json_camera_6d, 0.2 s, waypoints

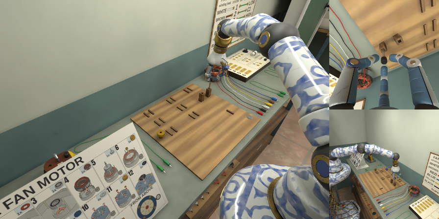R 242 -164 961, -7 71 70, -96 -25 15, 28, tips 0 -22 147, 19 11 147, -19 11 147. Base. Camera 632, 0 -76 -65
{"arm": {"position": [0.242, -0.164, 0.961], "rotation": [-0.280, 0.660, -0.697, -0.957, -0.246, 0.151], "gripper": 0.028, "thumb": [0.000, -0.022, 0.147], "index": [0.019, 0.011, 0.147], "middle": [-0.019, 0.011, 0.147]}, "base": [0.000, 0.000, 0.000]}

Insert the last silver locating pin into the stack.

{"arm": {"position": [0.242, -0.161, 0.964], "rotation": [-0.280, 0.660, -0.697, -0.957, -0.246, 0.151], "gripper": 0.028, "thumb": [0.000, -0.022, 0.147], "index": [0.019, 0.011, 0.147], "middle": [-0.019, 0.011, 0.147]}, "base": [0.000, 0.000, 0.000]}
